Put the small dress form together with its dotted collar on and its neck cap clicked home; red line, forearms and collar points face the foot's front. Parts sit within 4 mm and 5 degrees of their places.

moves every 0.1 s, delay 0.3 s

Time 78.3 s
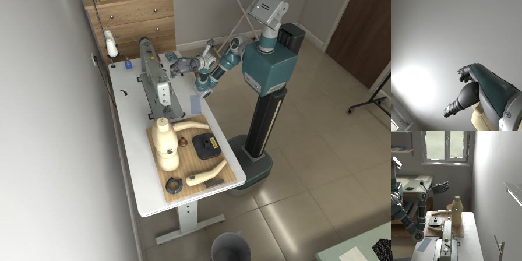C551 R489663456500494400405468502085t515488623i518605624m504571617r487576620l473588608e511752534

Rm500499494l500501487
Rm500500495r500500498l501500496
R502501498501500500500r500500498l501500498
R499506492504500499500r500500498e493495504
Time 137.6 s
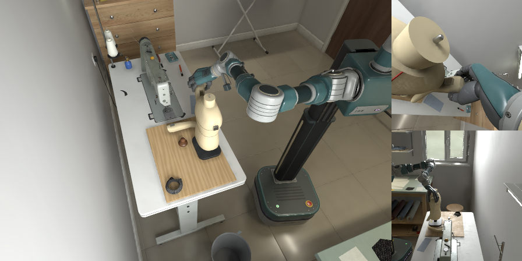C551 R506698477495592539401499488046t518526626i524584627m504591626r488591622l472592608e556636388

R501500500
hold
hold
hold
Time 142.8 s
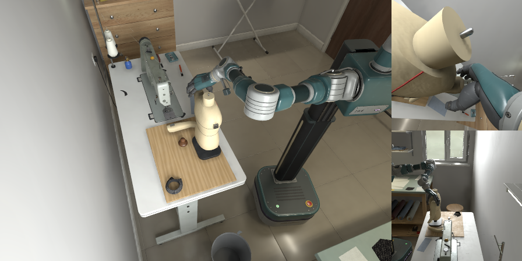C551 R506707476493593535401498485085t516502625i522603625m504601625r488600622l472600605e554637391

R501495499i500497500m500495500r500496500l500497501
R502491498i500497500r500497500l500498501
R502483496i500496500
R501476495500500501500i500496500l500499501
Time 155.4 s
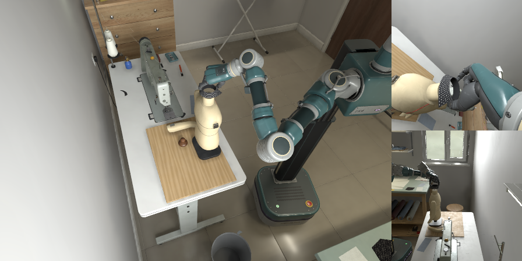C551 R513673447474589538405482476038t513508624i515578625m506545563r490543556l478542551e569671371

hold
R500504503499501500500
R500509504497502500500
R500510504
R501509502
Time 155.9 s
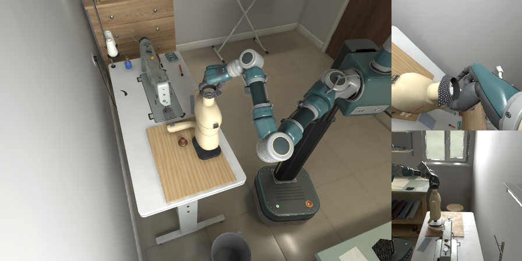C551 R513674448474589538405482476038t513508624i515578625m506545563r490543556l478542551e569672371

R501508501
R502508500
R502509501
R501510501
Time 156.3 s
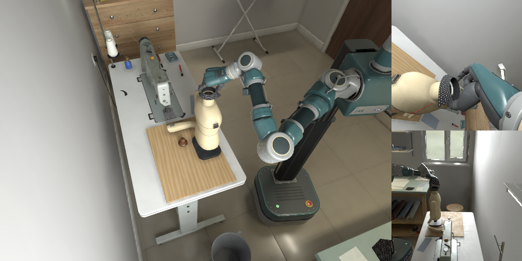C551 R513678448475590536404482478038t513508624i515578625m506545563r490543556l478542551e569672371

R501511501
R501512500
R501512500
R501510500
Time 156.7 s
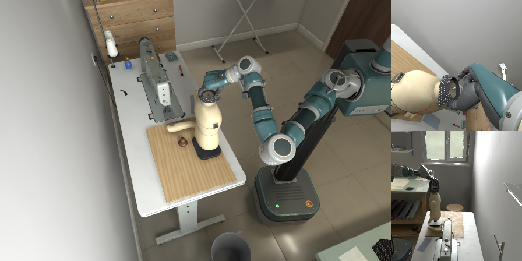C551 R513682448475590536404482478038t513508624i515578625m506545563r490543556l478542551e571673370

R502508501
R502506501
R501503501
R501501501
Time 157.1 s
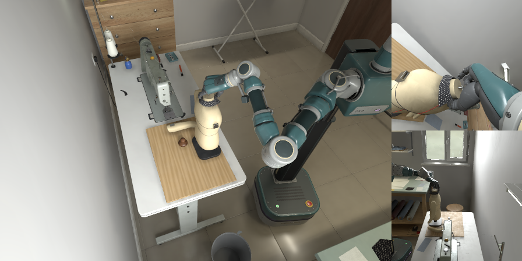C551 R513687448475590536404482478038t513508624i515578625m506545563r490543556l478542551e573674368

hold
Rt500512499
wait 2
Rt500506500i501494500
Rt501500500i500499500
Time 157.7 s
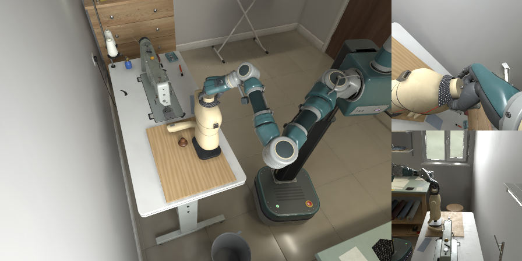C551 R513688448474590536404482478038t513508624i515578625m506545562r490543556l478542551e573674368

Rt501499500i500501500
Rt501498500i500501500
Rt500498500i500502500
Rt500497500i500503500
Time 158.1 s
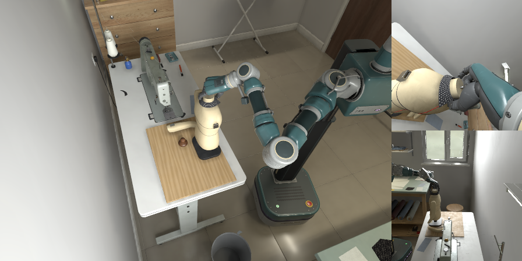C551 R513688448475590536404482478039t513508624i515579625m506545562r490543556l478542551e573674368

Rt500493500i500511500m500499505r500499504l501499503
Rt501494500i500511500m500499506l500499503
Rt501498500m500499511r500498507l501498506
Rt501501500m500500510l500499503
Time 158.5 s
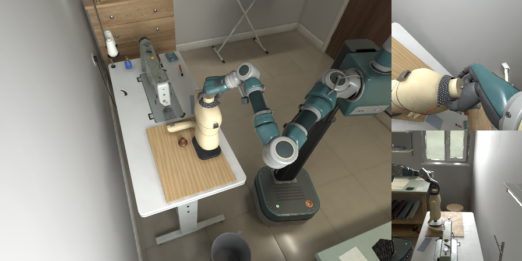C551 R513688448475590536404482478043t513505624i515581625m506545562r490543556l478542551e573674368

Rt501501500m500501509r500501503
Rm500501508r500500502l500500502
Rm500501508r500500502
Rm500500507r500499502
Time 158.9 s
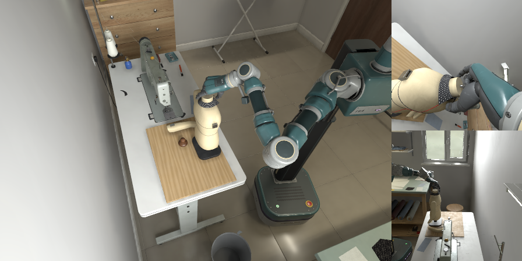C551 R513687448474590536404481478052t514501624i515592625m506543570r490541563l478540556e573674368

R501503501l501500502
R501499501m499500504
R501492500
R502483500m499499501
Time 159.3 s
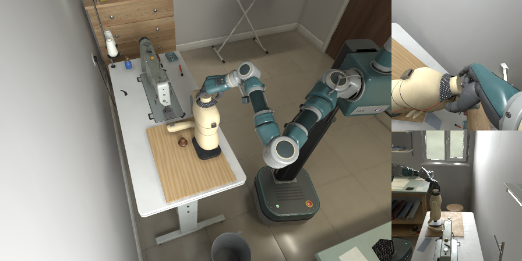C551 R513687448474589536404481478052t515501624i515592625m507545577r490541565l478540558e573674368

R504476499m500499496
R505475499m501499495
R504475499m501500495
R502476499
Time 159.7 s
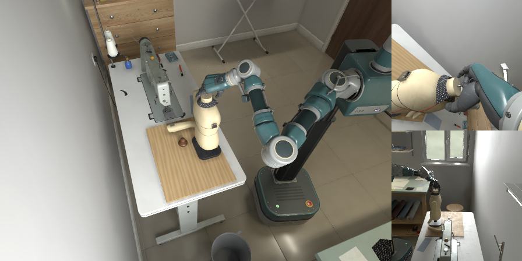C551 R513684447475590536404482478052t515501624i515592625m506544581r490540566l479539559e572673369

R502480499
R502487500
R502493501
hold
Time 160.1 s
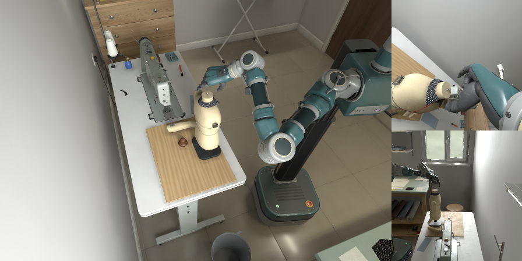C551 R514673446475590536404482478052t515501624i515592625m506544575r490540566l479539559e569671370

R501499501
hold
hold
R500499501
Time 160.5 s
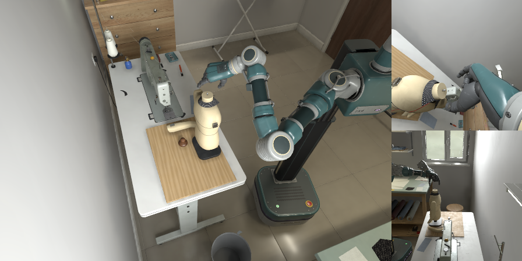C551 R514670446475590536404482478052t515501624i515592625m506544575r490540566l479539559e568670371

R496497501501499501500
R489494501502498502500e496503505
R480491500503496503500e493507509
R471488499503494504500e489510515
R463485497504492505500e486513521
R458483495504491505500e484511524
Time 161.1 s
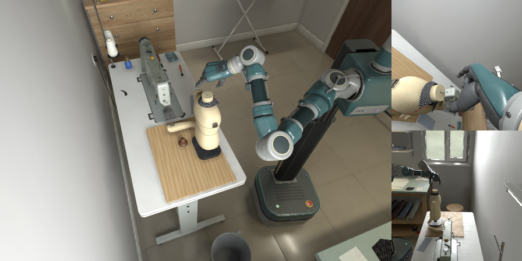C551 R512668446473589537405481476052t515501624i515592625m506544575r490540566l479539559e568670372

R454482492504489505500e482511529
R452481488503487505500e481509533
R451481485502486504500e481507535
R452482482501485503500e481502537
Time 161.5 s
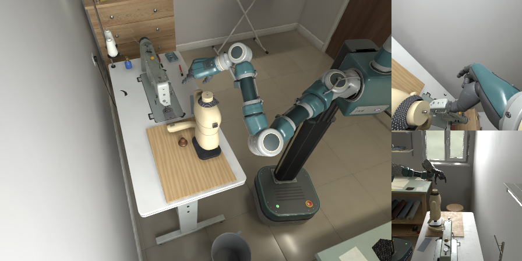C551 R496663444464585539409478465052t515501624i515592625m506544574r490540566l479539559e562675380

R455483478501484502500e482498537
R460483476499484500500e483493538
R465484473498484499500e484488537
R472486472497484497500e486483533
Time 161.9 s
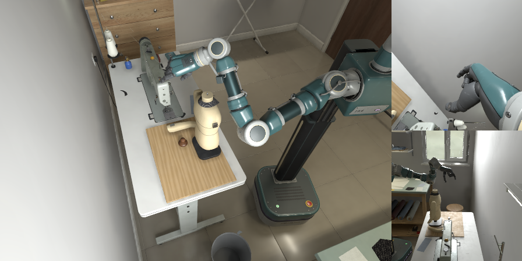C551 R475655438454582534418476448052t515501624i515592625m506544574r490540566l479539559e554677395

R478487471496485495500e488479531
R484488471495487494500e490477527
R490489471495488494500e493478522
R495491472495489494500e494477516
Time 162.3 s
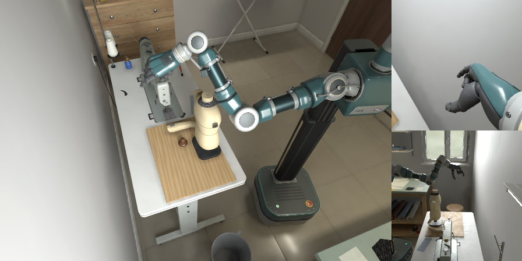C551 R459650426450584522431477431052t515501624i515592625m506544574r490540566l479539559e547672410

R498491475496490494500e496477514
R501493478496492494500
R502494481497494495500
R503496486497496496500
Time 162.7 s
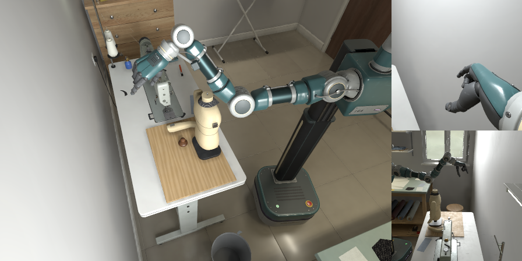C551 R454646414456590508442479421052t515501624i515592625m506544574r490540566l479539559e544663419

R503497491498497497500
R503499496
hold
hold
